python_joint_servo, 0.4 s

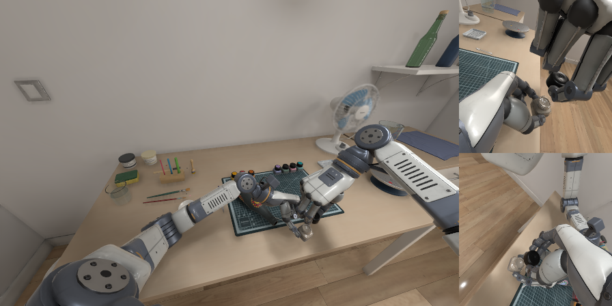R joints 86 10 -69 55 112 -107 -91, 441 -6 182, 1 1 -100, -80 61 -1, 25, tips 15 28 124, 24 68 125, 5 66 125, -10 43 56, -22 42 51. L joints 33 31 -32 98 81 -61 23, 446 2 101, -33 -70 -63, -91 42 1, 17, tips 13 -24 124, 15 -67 126, 6 -45 63, -11 -43 55, -22 -42 50. Torso joints 482. Camera 114 48 543, 70 45 -56, 54 -84 0
right.servo_j([1.496, 0.176, -1.201, 0.957, 1.960, -1.867, -1.580])
right.gripper.move(0.025)
right.move_thumb(0.015, 0.028, 0.124)
right.move_index(0.024, 0.068, 0.125)
right.move_middle(0.005, 0.066, 0.125)
right.move_ring(-0.010, 0.043, 0.056)
right.move_little(-0.022, 0.042, 0.051)
left.servo_j([0.568, 0.545, -0.552, 1.704, 1.414, -1.073, 0.400])
left.gripper.move(0.017)
left.move_thumb(0.013, -0.024, 0.124)
left.move_index(0.015, -0.067, 0.126)
left.move_middle(0.006, -0.045, 0.063)
left.move_ring(-0.011, -0.043, 0.055)
left.move_little(-0.022, -0.042, 0.050)
torso.move(0.482)

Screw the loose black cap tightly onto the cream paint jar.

right.gripper.move(0.010)
right.move_thumb(0.016, 0.041, 0.120)
right.move_index(0.023, 0.062, 0.123)
right.move_middle(0.006, 0.058, 0.122)
right.move_little(-0.022, 0.041, 0.051)
left.gripper.move(0.002)
left.move_thumb(0.020, -0.067, 0.105)
left.move_index(0.023, -0.023, 0.104)
left.move_ring(-0.011, -0.044, 0.055)
left.move_little(-0.021, -0.041, 0.051)
